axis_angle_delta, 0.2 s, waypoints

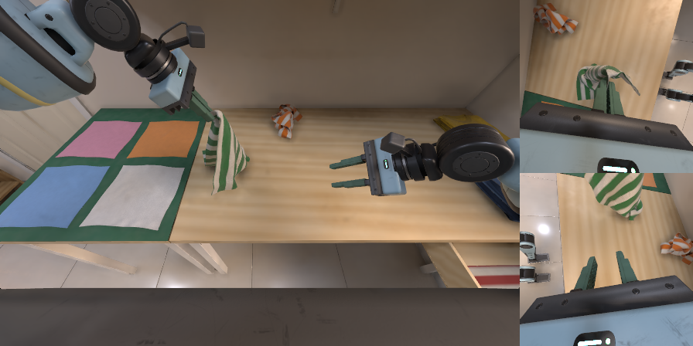R 446 -187 973, 32 65 -69, 90 1 43, 36. L 552 122 1071, 23 -41 -88, -97 -1 -25, 3. Base. Head 0 52. Camera 189 0 1306, 62 0 -78, 0 -100 0

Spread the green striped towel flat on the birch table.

right position: 0.0 0.0 -0.1
left position: -0.2 -1.1 2.7; rotation: -0.71 0.07 -0.70 1.7; gripper: 0.0
base: 0.0 0.0 0.0
